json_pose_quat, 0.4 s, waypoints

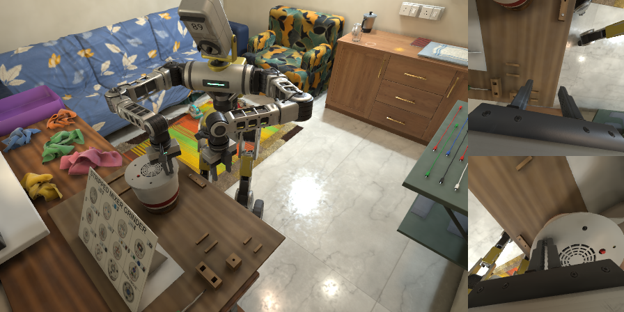R 485 -86 217, 0 1 -100, 66 -75 -1, 7. L 480 120 244, 0 0 -100, -82 58 0, 51. Base. Camera 1122 347 927, -72 -20 -67, -24 97 -3
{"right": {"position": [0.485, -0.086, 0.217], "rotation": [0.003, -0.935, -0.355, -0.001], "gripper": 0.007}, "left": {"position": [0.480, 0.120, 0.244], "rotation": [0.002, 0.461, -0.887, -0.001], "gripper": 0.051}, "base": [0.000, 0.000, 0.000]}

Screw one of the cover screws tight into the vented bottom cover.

{"right": {"rotation": [0.004, -0.952, -0.305, -0.002], "gripper": 0.000}}
